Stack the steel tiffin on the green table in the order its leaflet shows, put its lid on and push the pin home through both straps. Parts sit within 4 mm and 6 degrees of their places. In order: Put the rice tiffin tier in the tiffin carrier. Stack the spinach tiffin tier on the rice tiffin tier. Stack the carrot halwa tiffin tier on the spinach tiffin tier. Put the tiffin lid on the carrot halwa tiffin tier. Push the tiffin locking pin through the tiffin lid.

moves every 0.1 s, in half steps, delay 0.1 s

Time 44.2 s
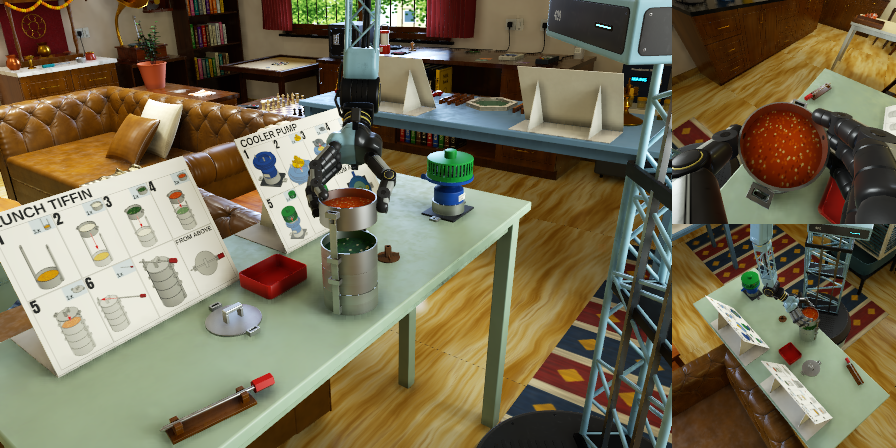C524 R505599502488557419401495511104t500436676i530545678m500563678r470562678e529446563

hold
R500520500e502518511
R500542500t500517500m500486500r500486500
R498550501t500506500m500495500r500495500
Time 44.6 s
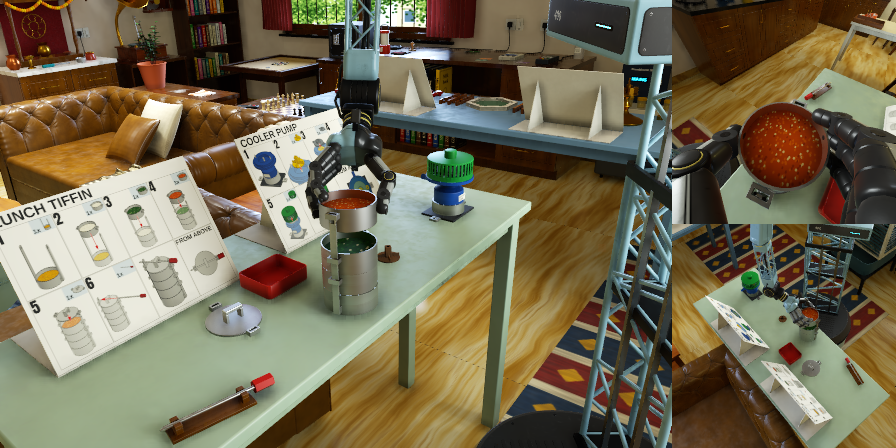C524 R505601502488557419401495511104t500436676i530545678m500563678r470562678e529448564

R498544501t500499500m500501500r500501500
R500532500i500501500
R503522501i500502500m500501500r500501500
R501512502t500499500m500501500r500501500
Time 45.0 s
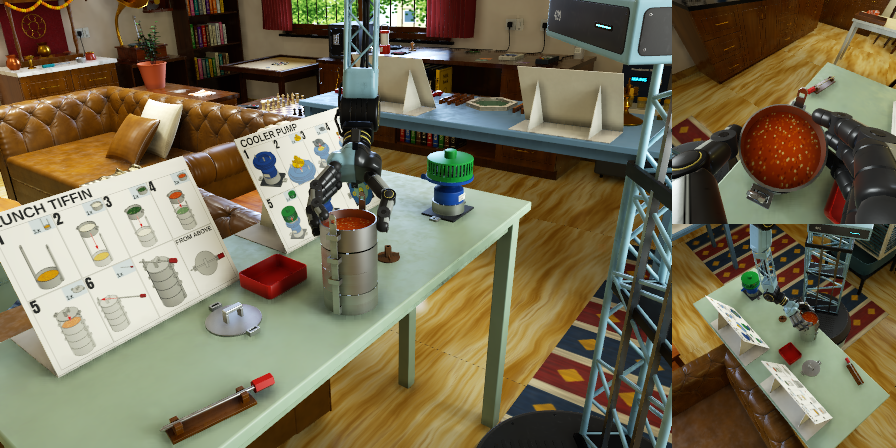C524 R505609502488556418401495511108t500434676i530545678m500565678r470563678e527456565

Rt500498500i500504500m500502500r500502500
Ri500503500m500502500r500502500
hold
hold
Rt500496501i500511501m500503501r500509500
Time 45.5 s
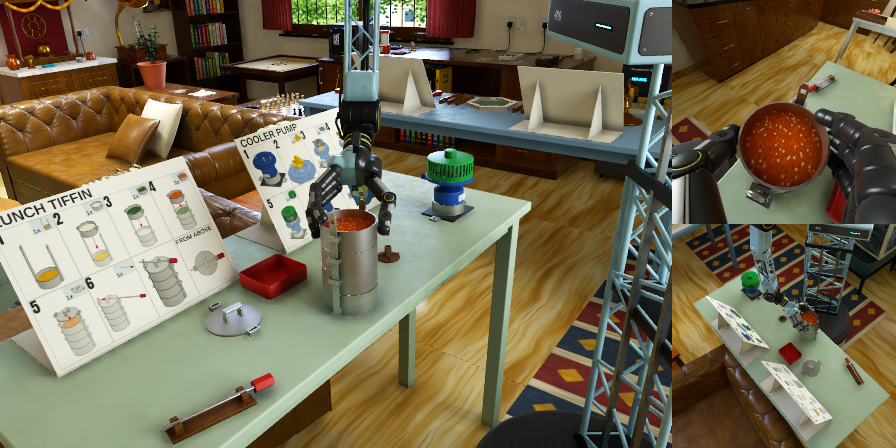C524 R505611502488557419401495511112t500432676i530548678m500567678r470565678e527457565

R500502500t500492502i500532500m500511501r500523497
Rt500483501i500552494m500517501r500545488
Rt500479499i500556484m500516500r500546483
Rt500484499i500541483m500513499r500533484
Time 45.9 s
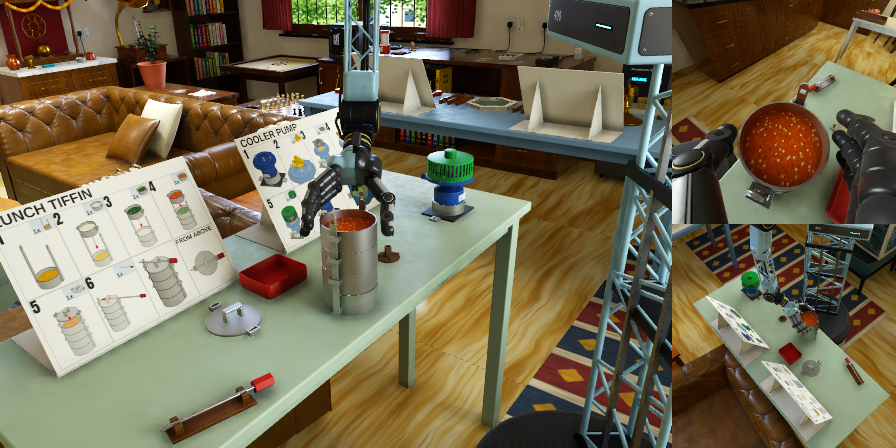C524 R505611503488557419401495511138t500420677i530588677m500581679r470598673e527457565

Rt500492499i500525485
Rt500496499i500513490r500508493
Ri500507494r500505496
R501502502t500501499m500497500
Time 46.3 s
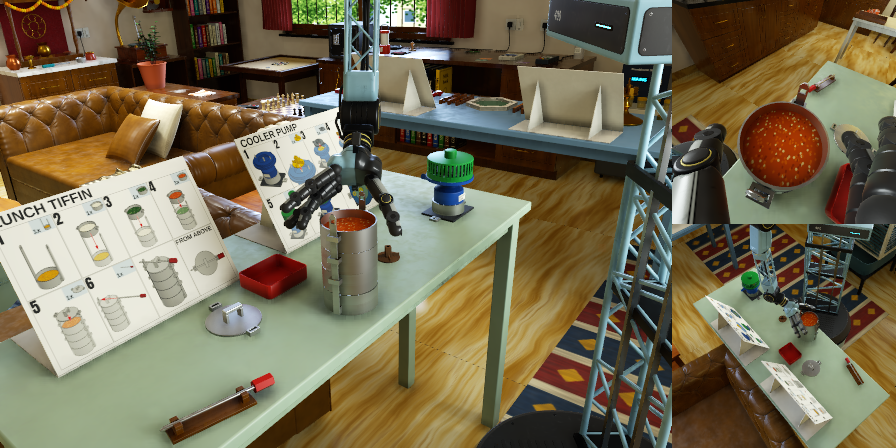C524 R505611503488557419401495511152t500408676i530622659m500591678r470622659e527457565

R502494511t500505500m500494500
R504484521500504500500t500508500m500491500
R508464535501514502500t500510500m500490500e537456529
R510446543503524501500t500511500m500490500e557438543
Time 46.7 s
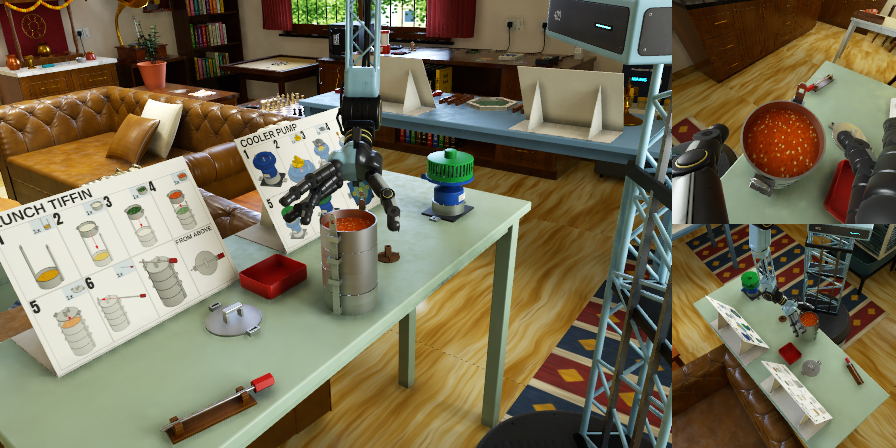C524 R505608505486557419401495513145t500414676i530624657m500583678r470625657e528456566

R502436541503536501500t500509500m500490500
R492440529503546501500t500507500m500489500
R479456515503546501500t500506500m500489500
R471470506502542499500t500506499m500489500
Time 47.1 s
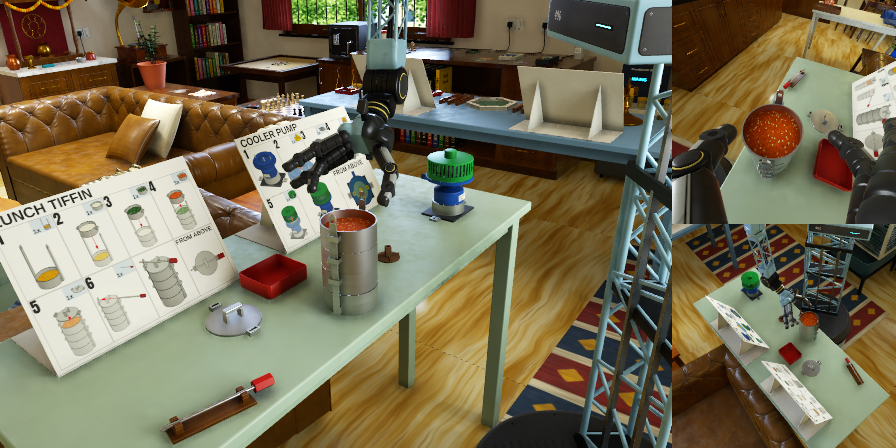C524 R504596513464559427409494540122t500425676i530624657m500570678r470625657e541443576

R462486500502538499500t500507499m500489500
R455494495502536499500t500508499m500488500
R447500490501536502500t500508500m500488500
R439506486501538502500t500509500m500488500
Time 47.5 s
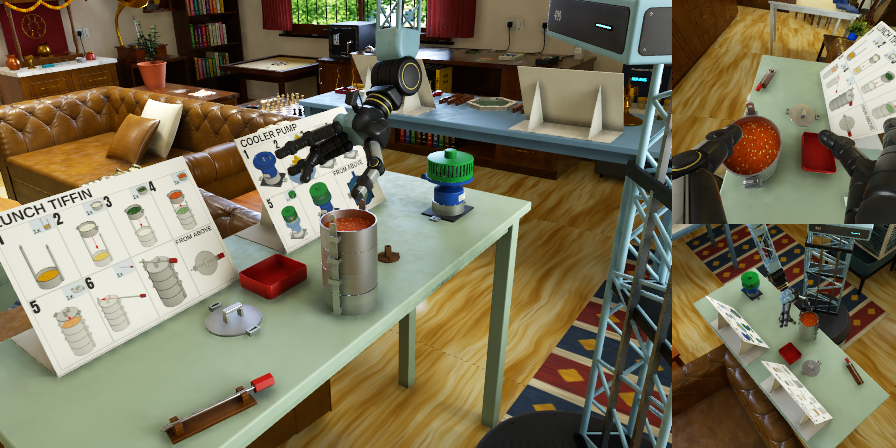C524 R495592513447560440423494563100t500432676i530624657m500556678r470625657e547440580

R433514483500538500500t500509500m500488500
R428518478502540499500t500509500m500489500
R423522474503542501500t500509500m500495500
R421526471503542501500t500509500m500496500
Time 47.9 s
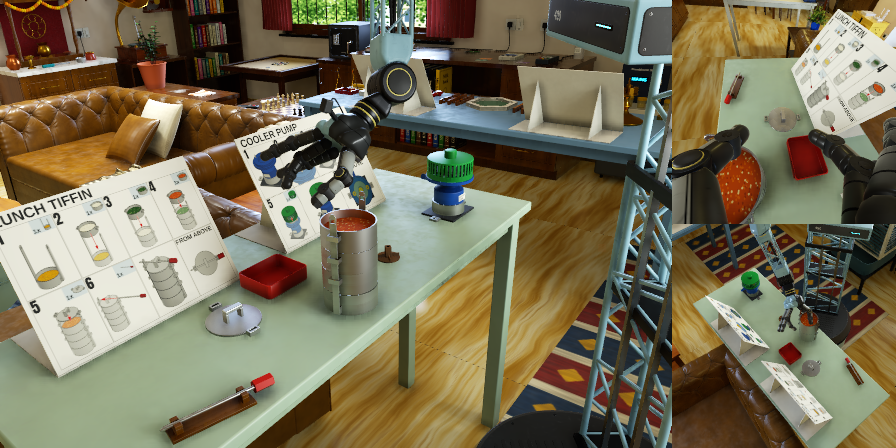C524 R481595510432560458443494582078t500442676i530624657m500543678r470625657e541443576

R422532468503544501500t500509500
R422534468503546501500t500510500
R426536463503548501500t500501500m500498500
R431540460502550499500t500505499i500498502m500489498r500497502
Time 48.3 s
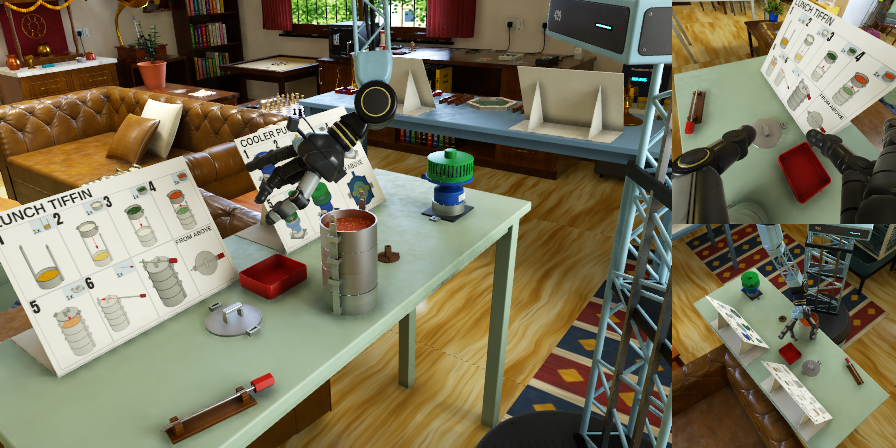C524 R465601504423561481471493595066t500452676i530624657m500541678r470625657e526451561

R441542457503552498500t500501500i500501500m500499500r500499500
R448544457503554498500t500505500m500502500r500501499
R460548454502556499500t500501500m500503500
R470554455502556499500t500504500m500503500
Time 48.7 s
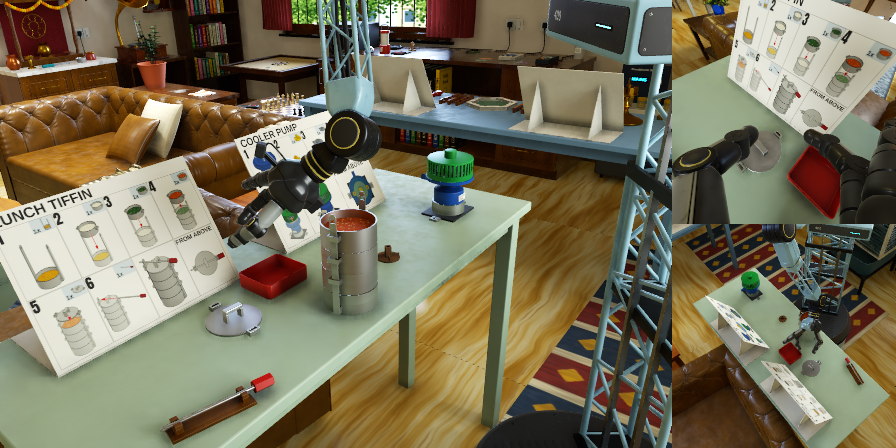C524 R453609497422562510507493599061t500454676i530624657m500538678r470624657e512461542

R482560455503556501500
R488564453504554502500
R498568454504554502500i500502498
R503570458504552502500
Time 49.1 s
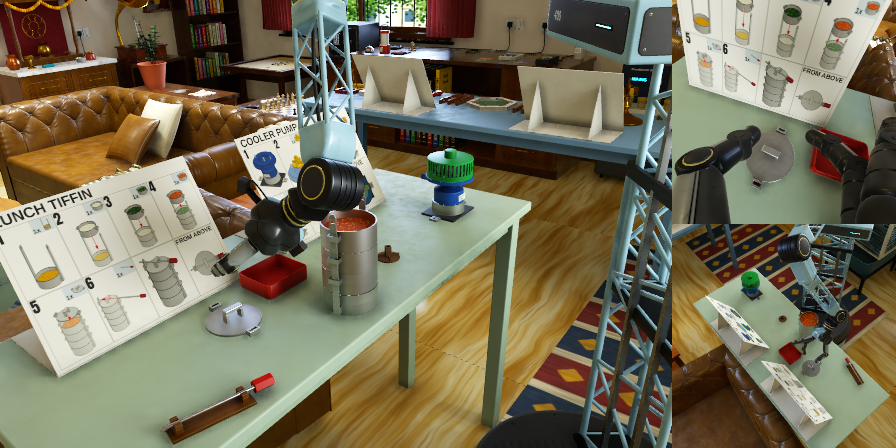C524 R449621488432562540545492589060t500457676i530623658m500540678r470625656e504479524

R507562465505542504500
R507550472505532504500
R506532482502520503500
R503518493501510502500
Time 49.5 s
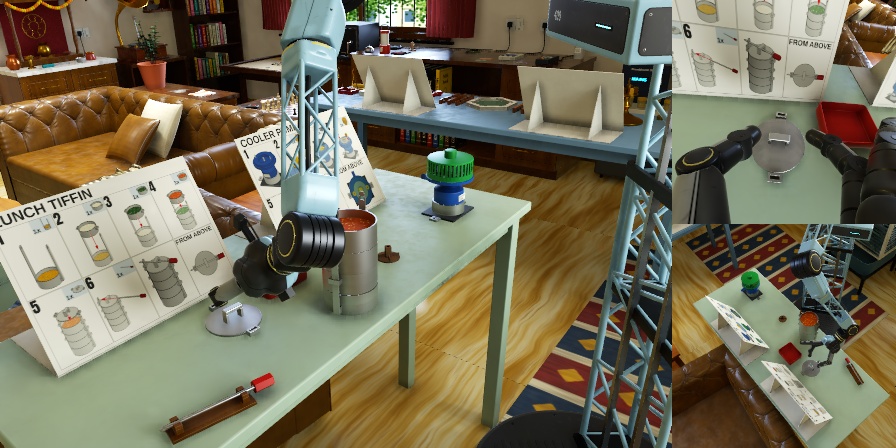C524 R451633482445559559568491572059t500457676i530623659m500540678r470625656e502498509

R502508499500504500500
hold
R499502498
hold
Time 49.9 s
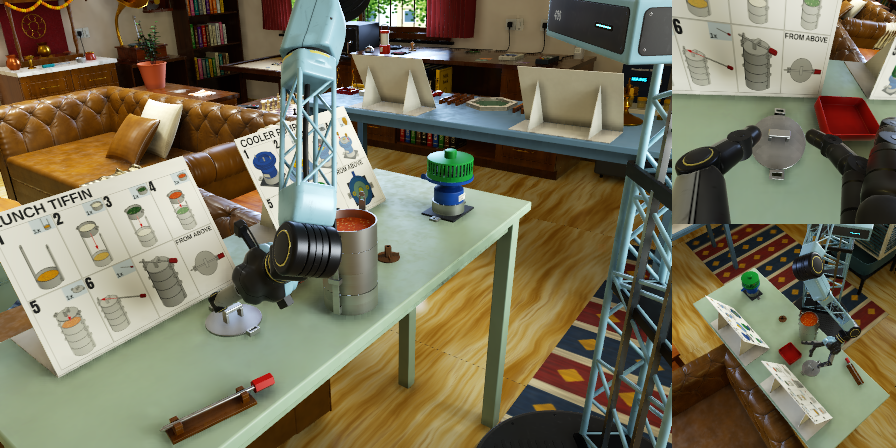C524 R451634482447559561571491570059t500457676i530623659m500540678r470625656e502501507

hold
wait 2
R491510508
R482522516
R478538521
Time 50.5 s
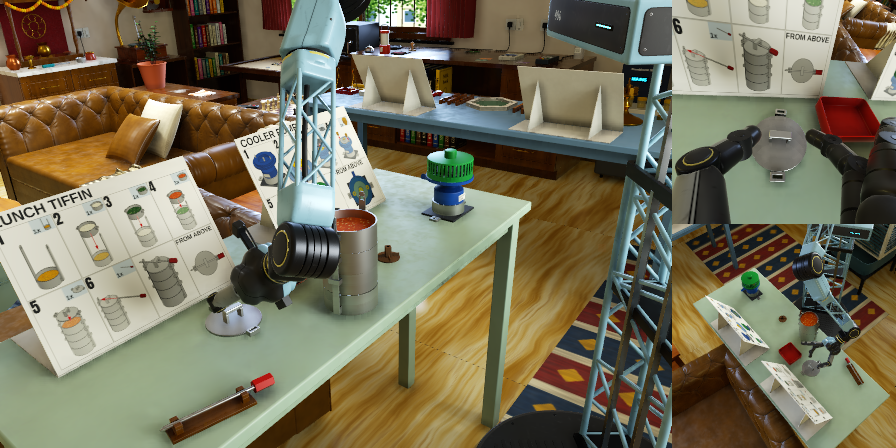C524 R450635483447559561570491570059t500457676i530623659m500540678r470625656e502501507

R480546517t500502500i500502498m500499500
R487546510t500505500m500495500
R496540505t500508500m500492500
R499530503t500511500m500489500
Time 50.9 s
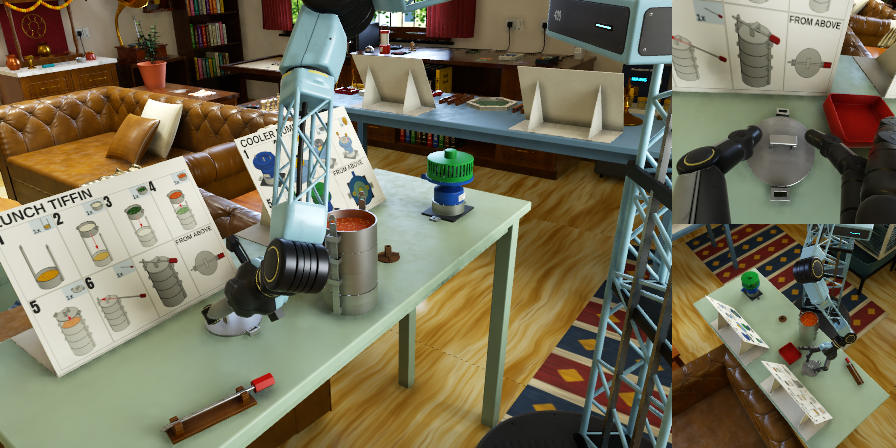C524 R446644486447559561571491570055t500459676i530622659m500538678r470625656e503508506

R501522502500500500500t500512500m500489500
R500512500t500508500m500494500
Rt500505499i500502498m500492498r500497502
Rt500511496i500498501m500480493r500493506
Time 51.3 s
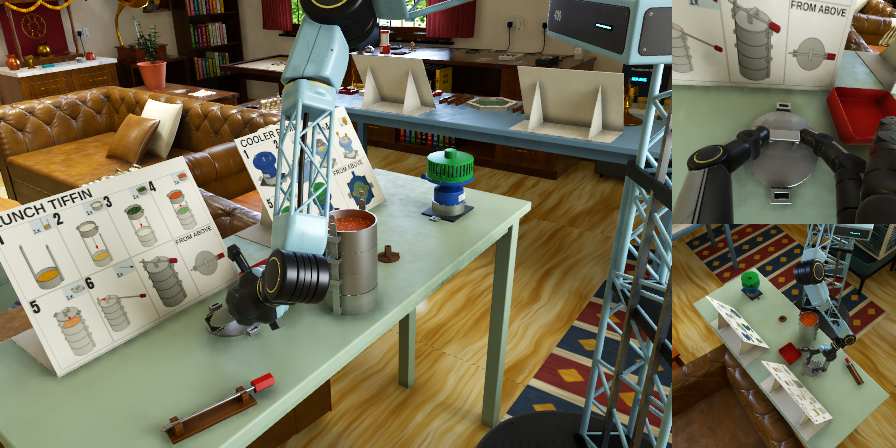C524 R446647486447559561571491570037t500469676i530622660m500529678r470625656e503512505

Rt500519493i500495504m500468487r500493506
Rt500521492i500493506m500468486r500492506
Rt500523492i500494504m500466486r500492506
R500500500i500495503r500492506
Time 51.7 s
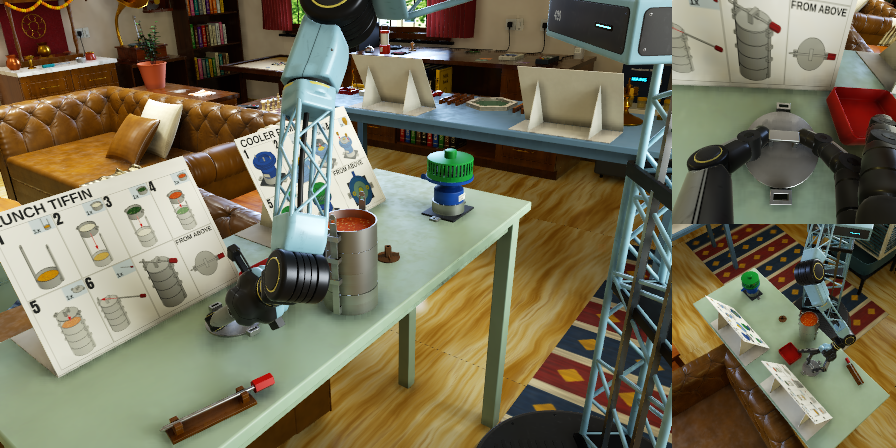C524 R446647486447559561571491570033t500470675i530614666m500527677r470616664e503512505

R500488500500498500500i500496503r500492505
R502472499500496500500t500522492i500493504r500492505
R505456497500490500500i500493504r500492505e494454520
R510444494500482500500i500497502r500492505e493442528
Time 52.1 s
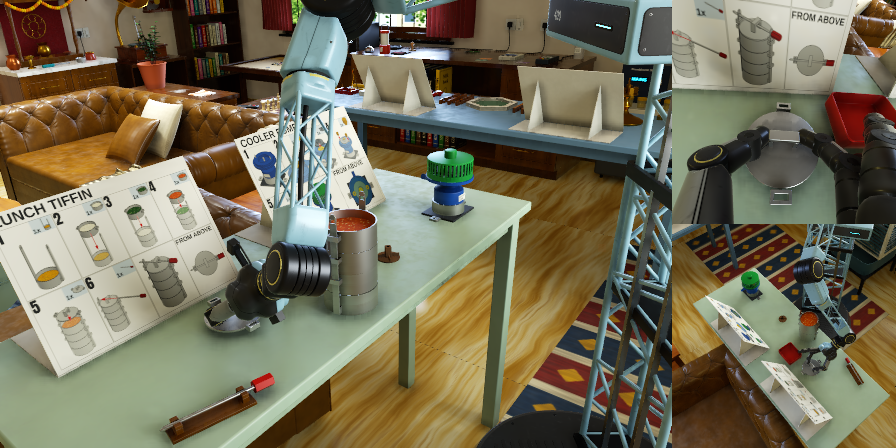C524 R446643486445559560569491572033t500470675i530606671m500527677r470607670e503509506

R514434492500474500500i500496502r500492504
R517426490500468500500i500496502r500493504
R521416489500460500500i500498501r500494503
R526408489500452500500i500497501
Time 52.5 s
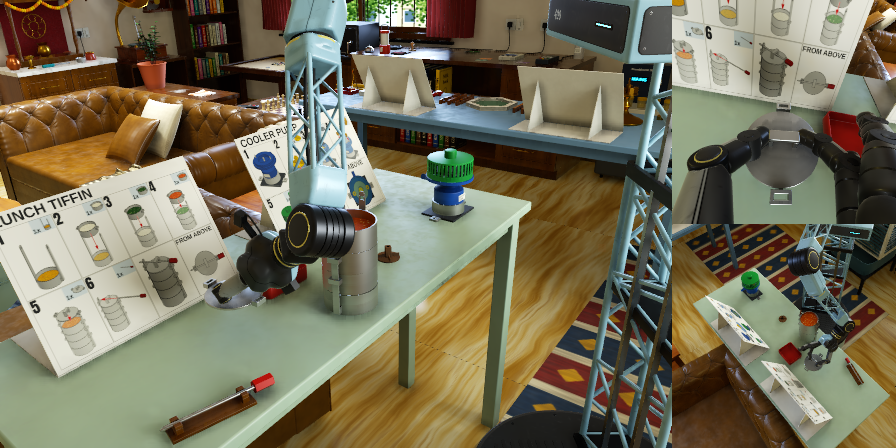C524 R449629483434559547553491584033t500470675i530601674m500527677r470598675e502494512

R531406490500448500500
R533408492500446500500
R535412495500446500500i500496501r500499500
R538418498500444500500
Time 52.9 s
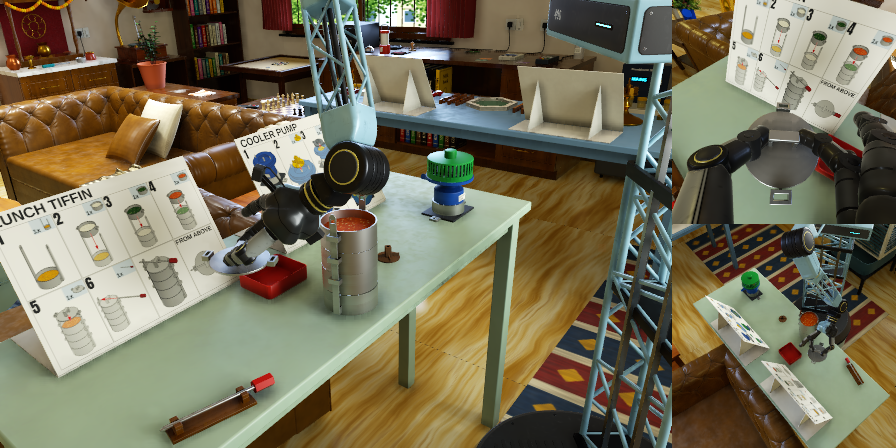C524 R455609480422559520518491598033t500470675i530598675m500527677r470595676e503470520

R544424506500444500500
R548430513500444500500
R554438519500444500500
R560446524500446500500
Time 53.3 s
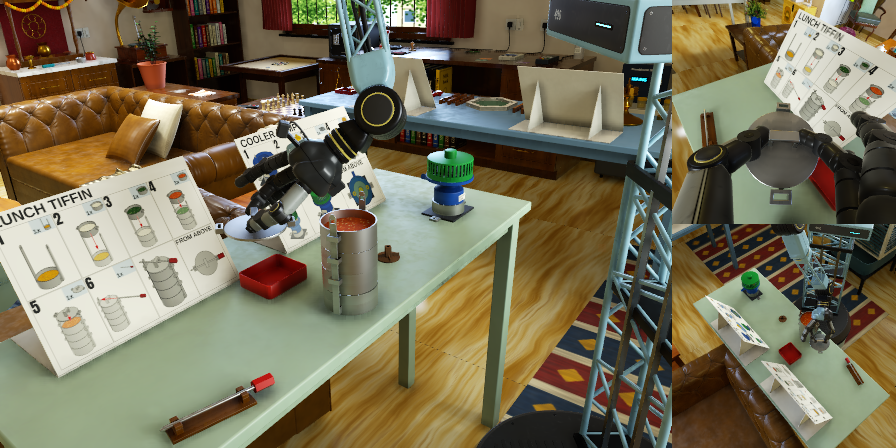C524 R465593481420559488478490597033t500470675i530595676m500527677r470594676e511449532

R563458530497448499500
R562470532497452499500
R561484535500454500500
R559492532500456500500
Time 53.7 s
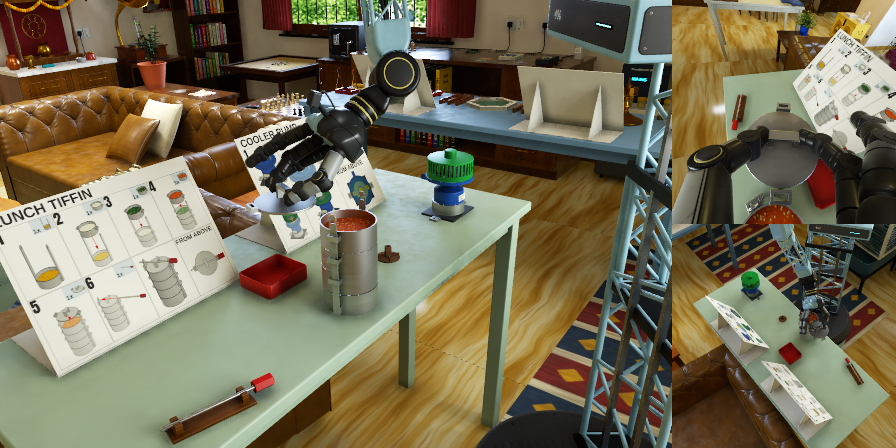C524 R479584486430560461446491583033t500470675i530595676m500527677r470594676e524436549

R557502531500458500500
R554510530499462498500
R550516528499464498500
R545518524500468500500
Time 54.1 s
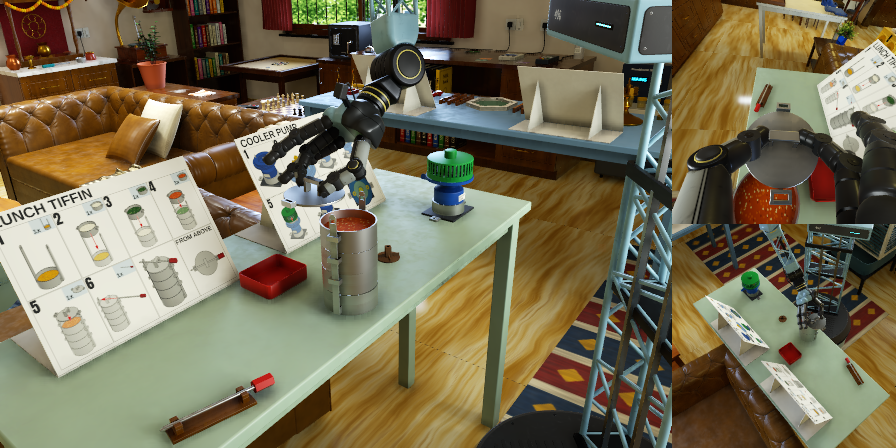C524 R492584491444560443424491565033t500470675i530595676m500527677r470594676e535433564

R541518522500472500500
R535518518500474500500
R524514513499480498500
R513510510499488498500
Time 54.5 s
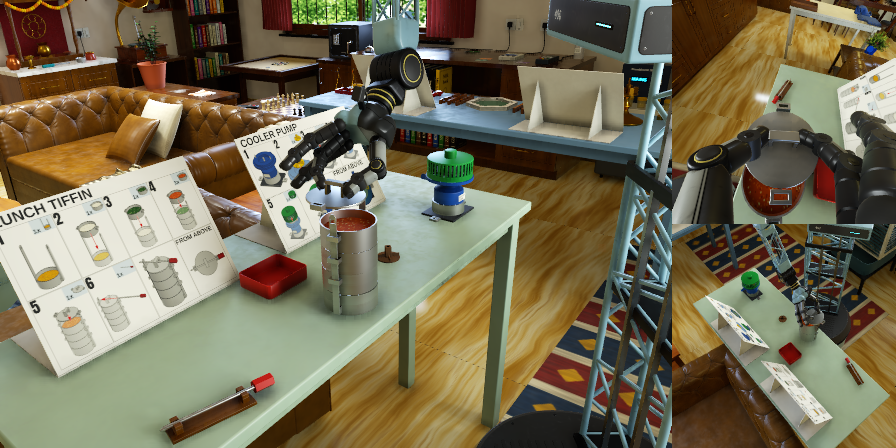C524 R501587495456560433413490548033t500470675i530595676m500527677r470594676e541435572

hold
R503502501
hold
R500502500
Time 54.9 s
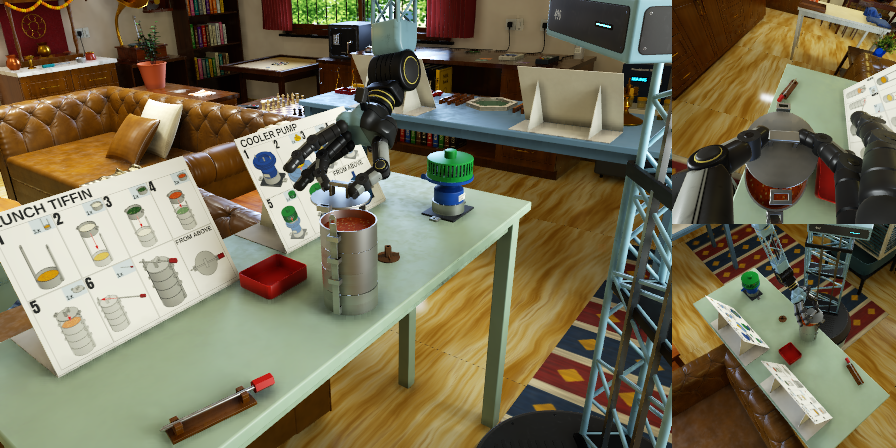C524 R502588496459560431411491545033t500470675i530595676m500527677r470594676e541436572

hold
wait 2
R505504509
R510506520500498500500
R512508528
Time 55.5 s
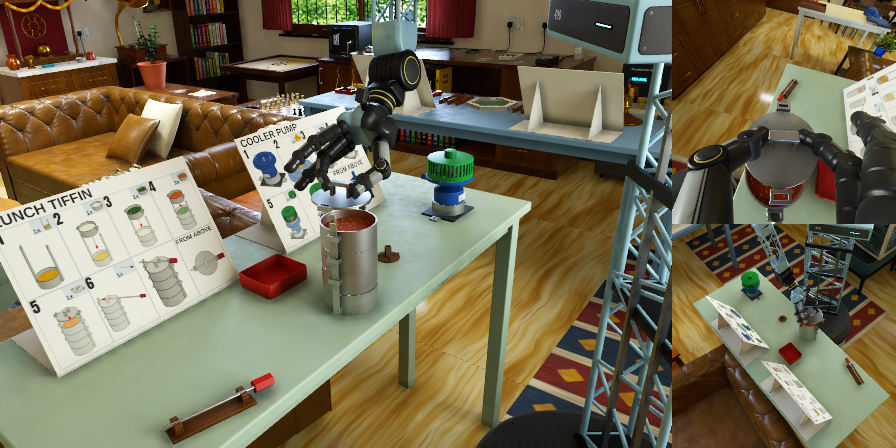C524 R503588497459560432411491545033t500470675i530595676m500527677r470594676e542436572

R511510526
R509514518
R505516511
R503512505
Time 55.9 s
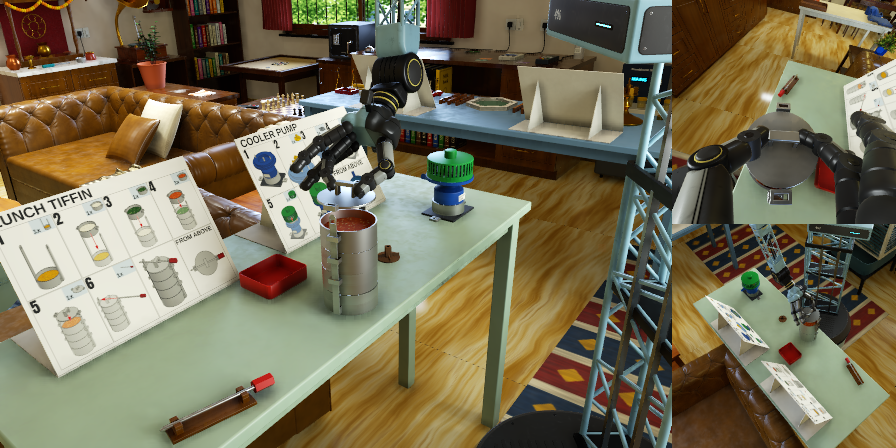C524 R505590502460560431411491545033t500470675i530595676m500527677r470594676e543437575

R501508502
hold
hold
hold
R503500501
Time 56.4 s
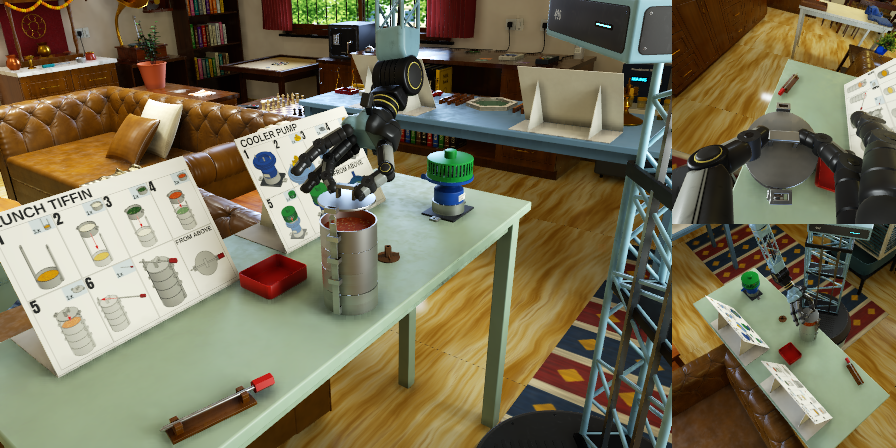C524 R505592502460560431411491545033t500470675i530595676m500527677r470594676e543438575

R506500501500502500500
R506502501
R503506501
R500510500
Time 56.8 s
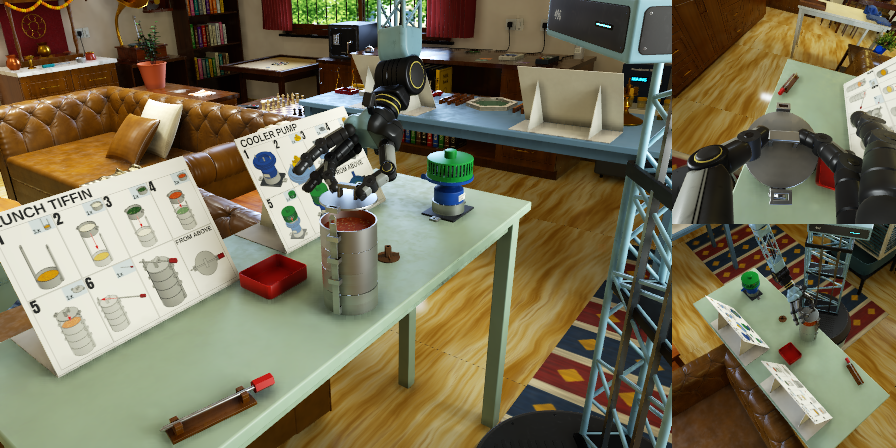C524 R506592503459560431411491545033t500470675i530595676m500527677r470594676e543438576

R499510498
R500510500
R502510499
R502512499
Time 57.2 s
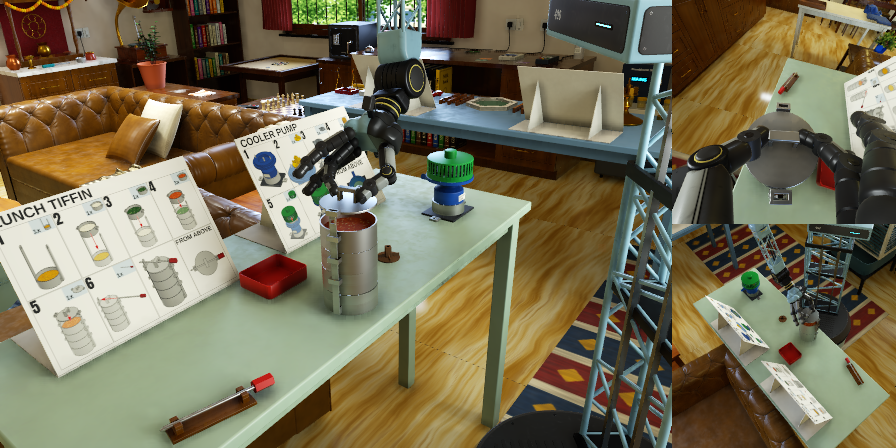C524 R506593503459560431411491545033t500470675i530595676m500527677r470594676e543440576

R500514500
R500514500
R500514500
R500514500
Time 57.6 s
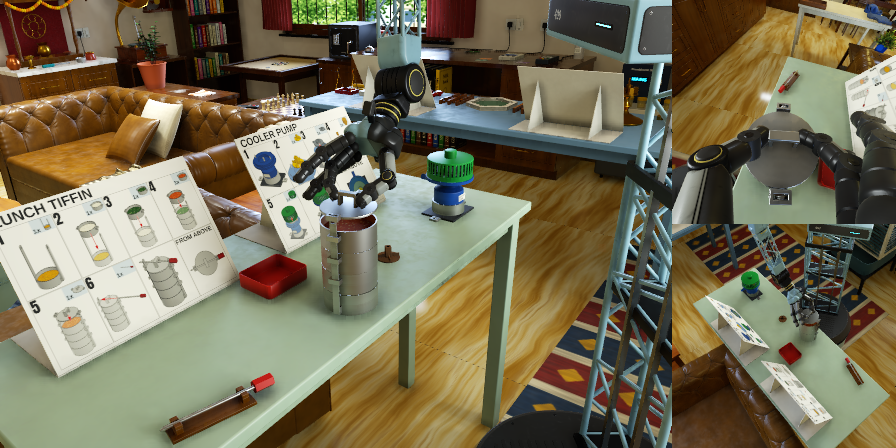C524 R506596502459560431411491545033t500470675i530595676m500527677r470594676e542442577

R500514500
R500514500
R502514499
R502512499
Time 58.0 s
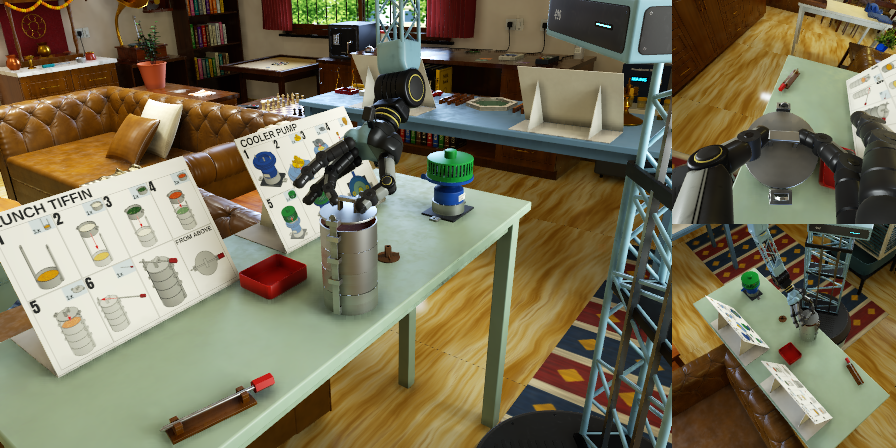C524 R505598503459560431411491545033t500470675i530595676m500527677r470594676e541445577

R500512500
R501512502
R501510502501500502500
R500508500
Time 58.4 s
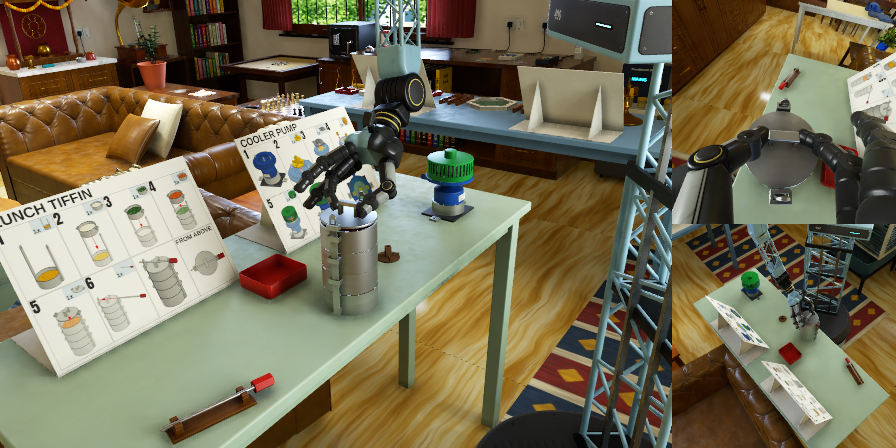C524 R506601503459560431411491545033t500470675i530595676m500527677r470594676e541447578

R500508500
R500508500
R500508500
R500506500
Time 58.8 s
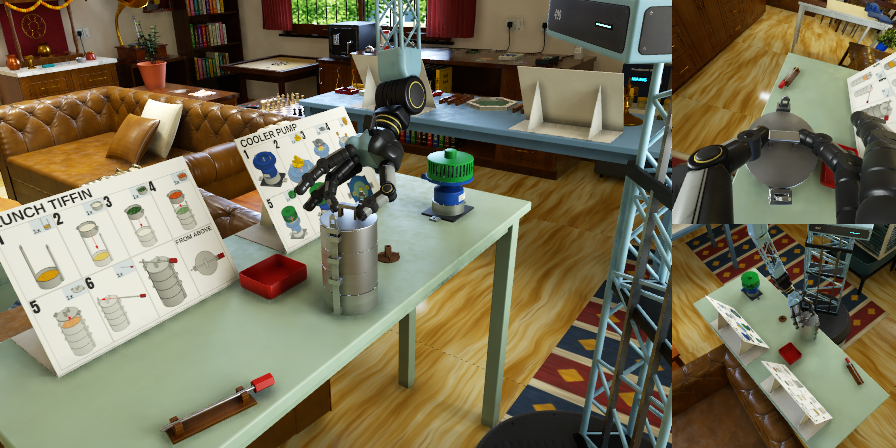C524 R506602503459560432411490545033t500470675i530595676m500527677r470594676e541449578

hold
R500502500
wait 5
Rt500515496m500477493
R500500500t500503499m500494499
Rt500499500m500499500
Rm500500499
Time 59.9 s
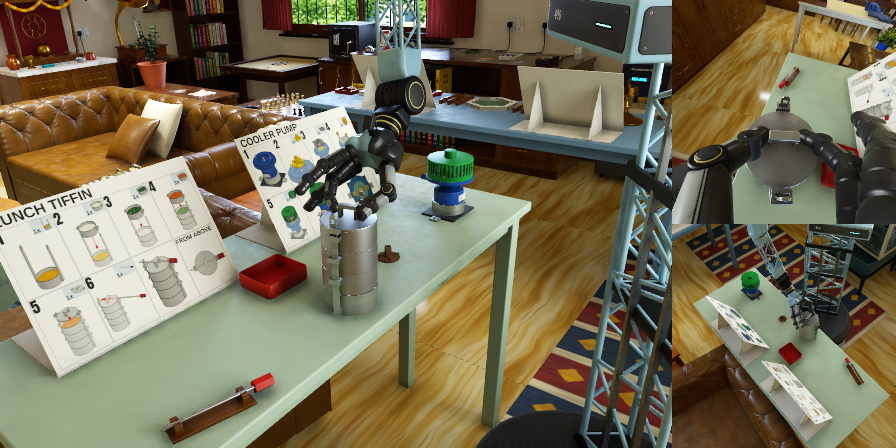C524 R506602503459560432411491545034t500470675i530595676m500528678r470594676e540449578

Rt500499500m500500499
Rm500500499
R501500502t500499500i500502499m500501500r500502499
R505492509500502500500t500495500i500507497m500505500r500507497
R511482514t500490500i500518491m500509500r500518490
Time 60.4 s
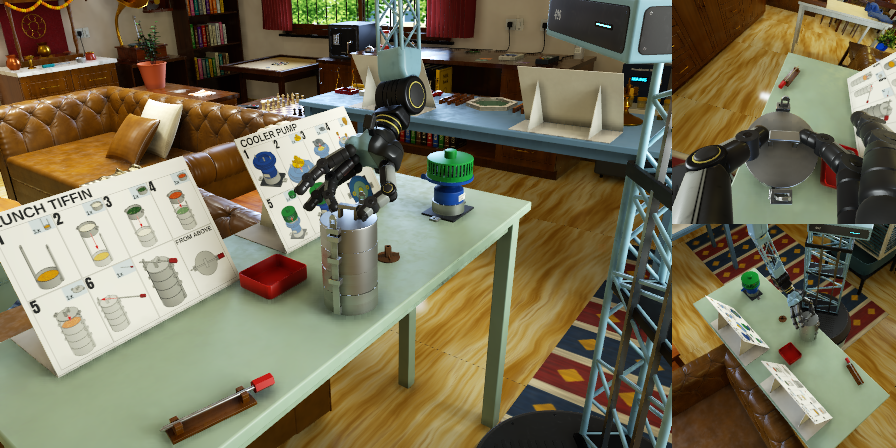C524 R506602503459560432411490545039t500468675i530595675m500530677r470595676e541449578

R516468514502506499500t500492500i500520488r500520488
R518460506502510499500t500495500i500517488m500504500r500518488
R513460494502512499500t500499500i500512490r500513490
R505466485500512500500t500501500i500510492r500510492
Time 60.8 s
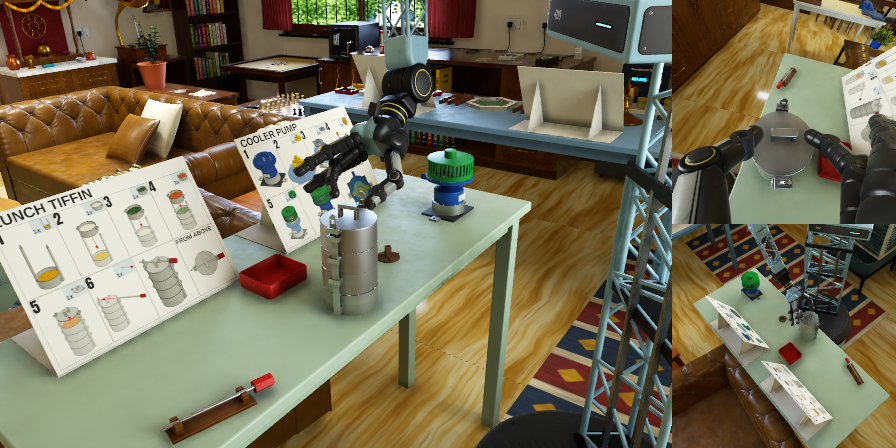C524 R508595505456561434414491549055t500460675i530615665m500538677r470614665e544442579

R497472472501514502500t500505500m500495500
R491476459501514502500t500504500m500492500r500504497
R484480439500514500500t500504500m500496500
R474488427499516503500t500504500m500496500
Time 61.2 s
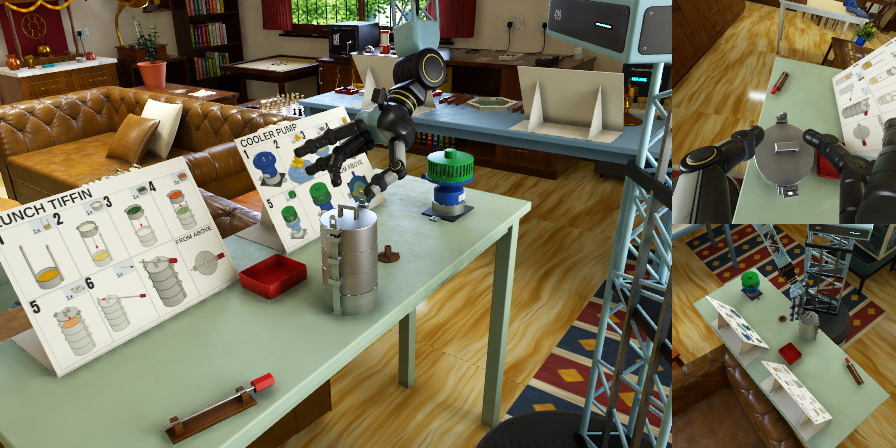C524 R508589500449561439419490558048t500463676i530625657m500534677r470624657e545437576

R461504409498514504500t500504500m500496500
R451518397498512504500t500504500
R443530392496510505500t500502500m500498500
R441540393497510507500t500508498i500495504m500489497r500496504
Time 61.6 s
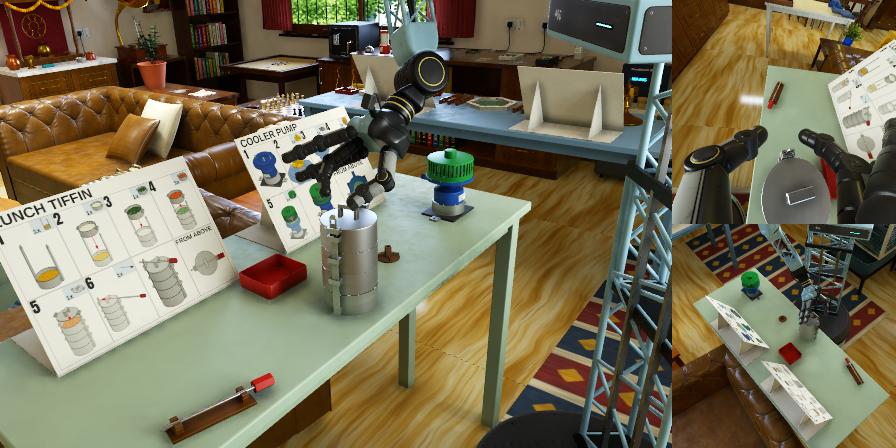C524 R500588482442559444425489565039t500467675i530625657m500529677r470625657e532441565

R443550396497510507500t500502501i500500501m500500501r500499500
R444560401497510507500t500504499i500499501m500495499r500498501
R447572406496510505500t500498501i500502498m500505502r500502498
R449582414498512504500
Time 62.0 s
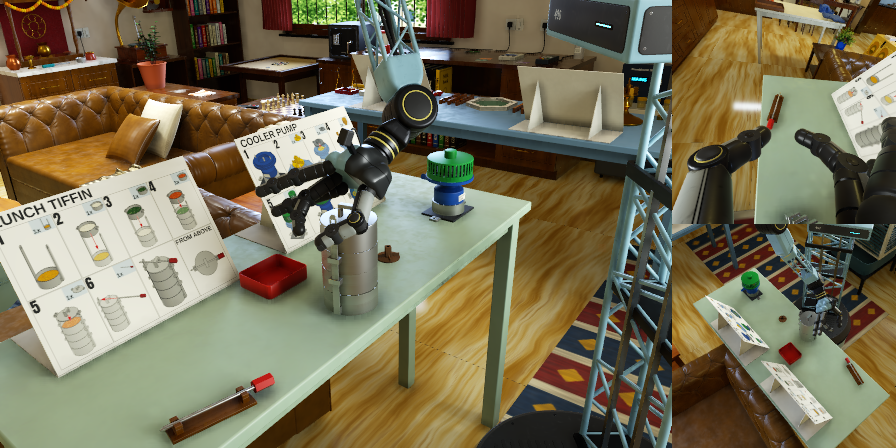C524 R488598460437556446430488571031t500471675i530623658m500525677r470622659e517458550

R455594427499512506500i500501499
R459604434499514506500
R462608441499514506500e473618430
R466608448498512504500e485616437
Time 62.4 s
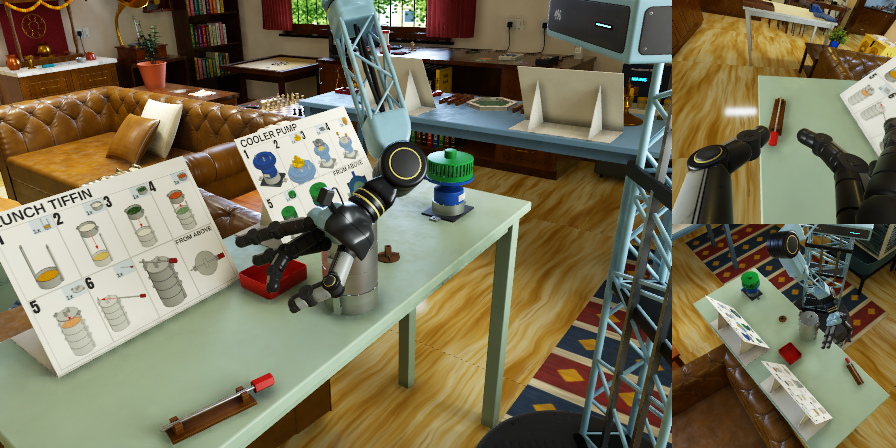C524 R478617444431553451436487576035t500469676i530624657m500528678r470625657e508482536

R472594458499510503500
R477576470499508503500
R484548482499504503500
R492528491499502503500
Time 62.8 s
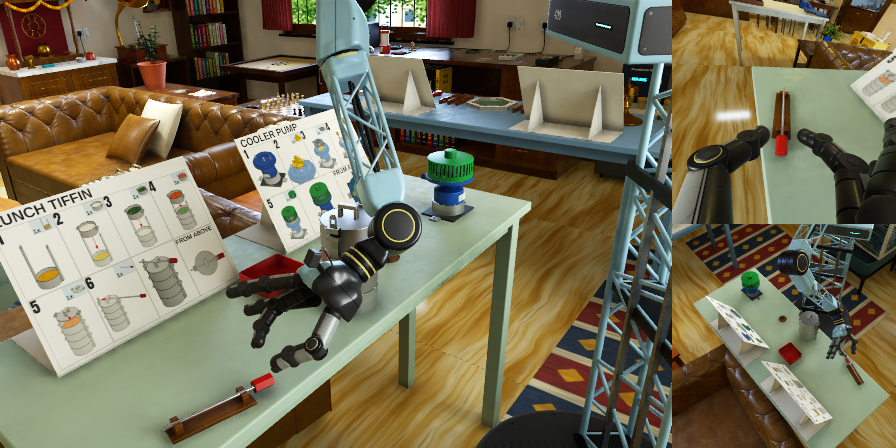C524 R472635435426551455442487581036t500469676i530625657m500528678r470625657e506503525

R495512496
hold
hold
hold
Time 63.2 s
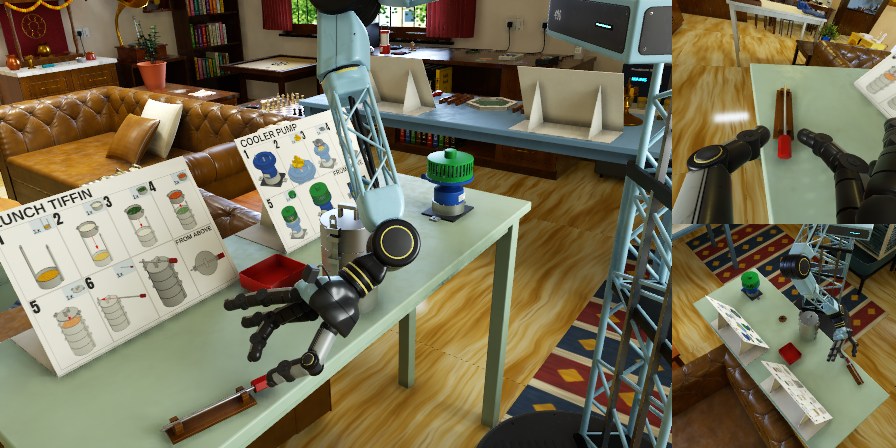C524 R471639433425549456443486581036t500469676i530625657m500528678r470625657e506507523

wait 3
R500504500
R497508502
R495512503
R495512503
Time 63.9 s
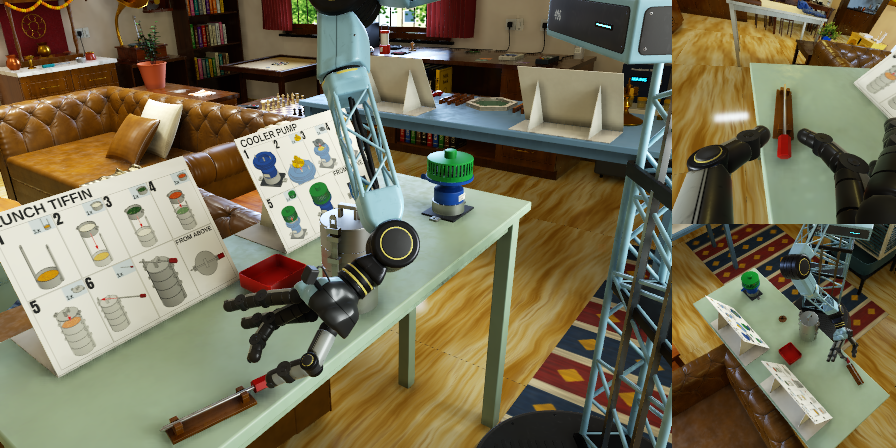C524 R470640434425550456443486581036t500469676i530625657m500528678r470625657e506508523

R495512503
R495512503500498500500
R497514502
R497514502
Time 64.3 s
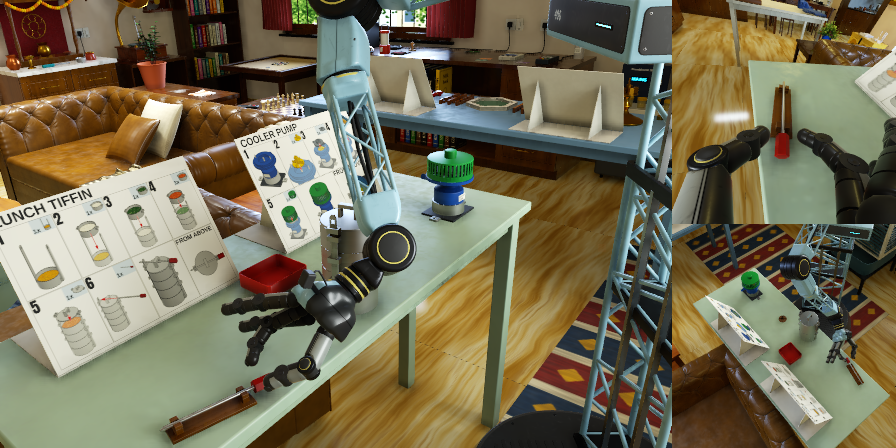C524 R469642434425549455442486581036t500469676i530625657m500528678r470625657e506509523

R497512502
R498512501
R498514501
R500514500
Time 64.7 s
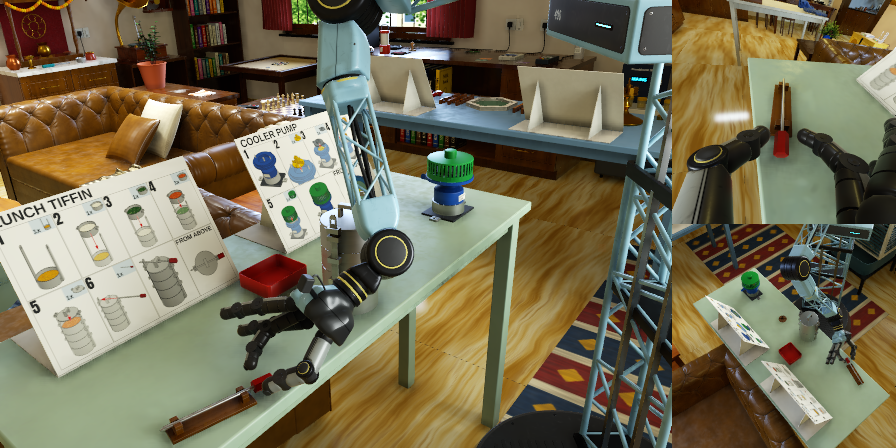C524 R468644434426549455442486581036t500469676i530625657m500528678r470625657e507511523

R498514501
R498514501
R500514500t500502500m500498500
R502512499i500499501m500495499r500499501
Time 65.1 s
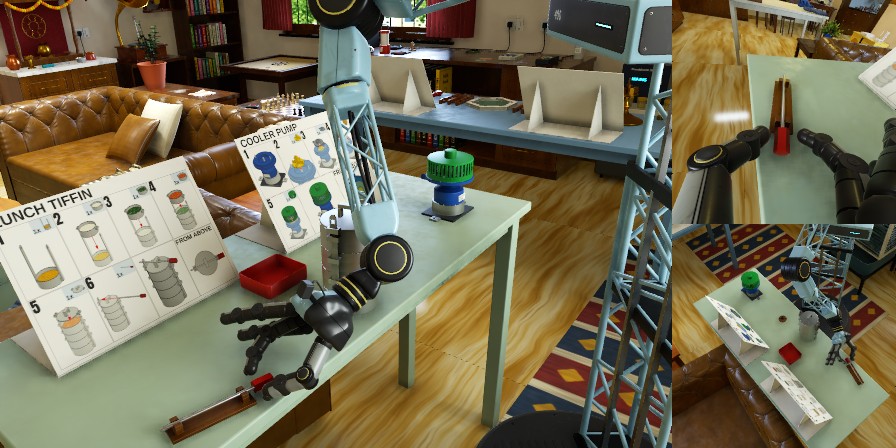C524 R468647435426549455442486581036t500469676i530625657m500528678r470625657e507513522

R500510500t500501500i500501500m500499500r500500501
R500508500t500501500m500498500
R500508500m500501500
R500508500t500501500i500499501
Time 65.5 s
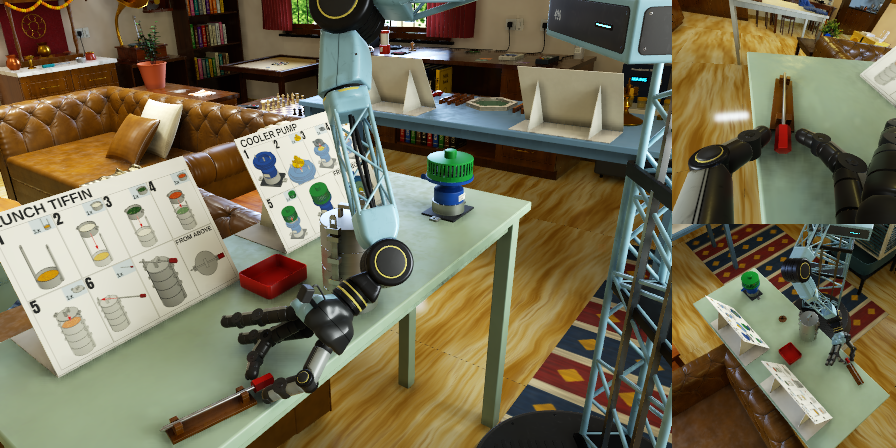C524 R468649434426549455442486581032t500471676i530625657m500526678r470625657e507515522

R500510500i500501499r500501499
R500510500i500501499
R500502500
R499500503
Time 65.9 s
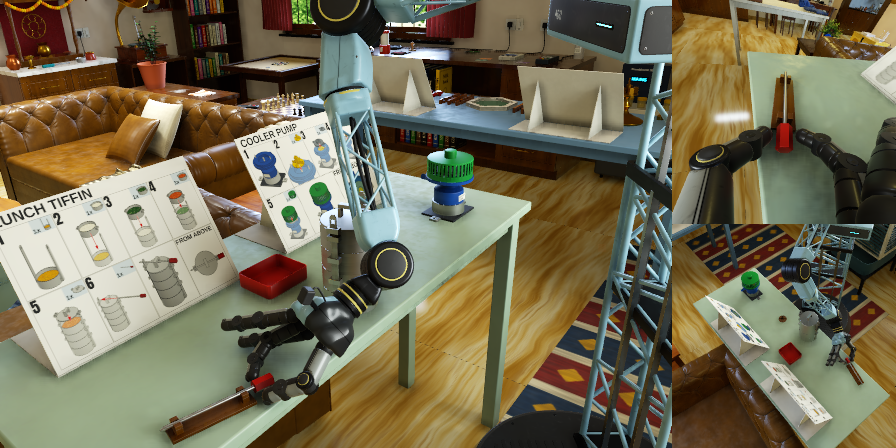C524 R468649434426549455442487581031t500472675i530624658m500526678r470623658e508516522

Rt500500501
hold
R500502500
hold
Rt500503499m500498500
